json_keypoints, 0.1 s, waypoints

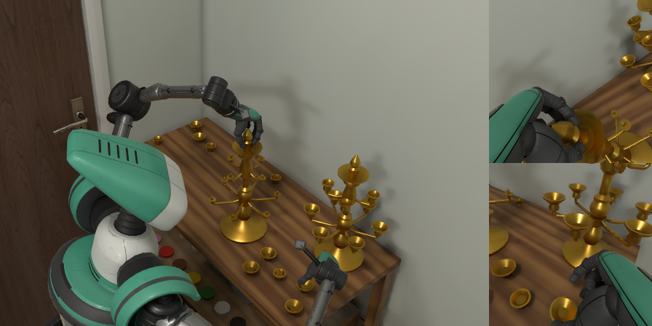R 534 -122 78, -22 45 -86, 88 48 3, 38, tips 15 11 125, 15 83 125, 6 44 74, -10 40 66, -21 39 60. L 487 185 332, 0 0 -100, -97 -25 0, 20, tips 16 -30 123, 23 -64 124, 6 -65 124, -10 -40 64, -21 -40 58. Base. Camera -166 -1066 1336, 36 71 -61, 90 -43 4
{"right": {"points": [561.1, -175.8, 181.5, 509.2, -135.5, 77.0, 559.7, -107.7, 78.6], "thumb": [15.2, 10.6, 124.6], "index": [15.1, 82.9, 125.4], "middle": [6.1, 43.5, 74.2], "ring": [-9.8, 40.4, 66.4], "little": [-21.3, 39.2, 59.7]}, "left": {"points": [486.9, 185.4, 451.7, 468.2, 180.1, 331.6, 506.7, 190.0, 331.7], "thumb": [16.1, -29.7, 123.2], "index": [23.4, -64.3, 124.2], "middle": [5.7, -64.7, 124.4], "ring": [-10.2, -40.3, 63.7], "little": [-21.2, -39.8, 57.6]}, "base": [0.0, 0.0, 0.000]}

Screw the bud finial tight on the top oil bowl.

{"right": {"points": [561.7, -175.4, 181.6, 510.0, -135.6, 76.9, 560.1, -107.8, 78.4], "thumb": [15.2, 10.5, 124.6], "index": [15.2, 82.9, 125.4], "middle": [7.0, 43.5, 74.4], "ring": [-10.0, 39.9, 66.1], "little": [-20.9, 38.5, 59.6]}, "left": {"points": [487.1, 186.5, 452.0, 475.1, 184.3, 332.0, 499.7, 187.8, 332.1], "thumb": [17.9, -52.9, 115.3], "index": [21.5, -53.9, 121.4], "middle": [5.2, -53.5, 119.6], "ring": [-10.3, -39.9, 62.4], "little": [-20.3, -39.3, 55.6]}, "base": [-0.1, -0.1, -0.001]}
